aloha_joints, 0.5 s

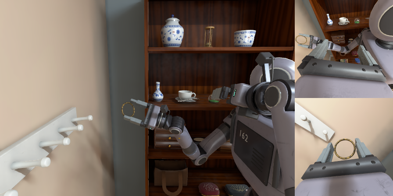R joints 45 -3 -28 104 139 53 -13, 605 -111 66, 95 -9 31, -29 -62 73, 69. L joints 79 41 -17 120 -57 73 -13, 279 99 160, 0 -97 -24, -96 7 -27, 94. Torso joints 364. Camera 522 593 275, 1 -98 -22, -100 -1 0
[1.375, 0.711, -0.292, 2.101, -0.996, 1.270, -0.219, 1.00, 0.781, -0.057, -0.495, 1.815, 2.429, 0.930, -0.219, 0.74, 0.364]

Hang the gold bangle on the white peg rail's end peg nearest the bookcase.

[1.375, 0.711, -0.291, 2.101, -0.996, 1.270, -0.220, 1.00, 0.928, 0.007, -0.512, 1.392, 2.533, 0.355, -0.061, 0.63, 0.364]
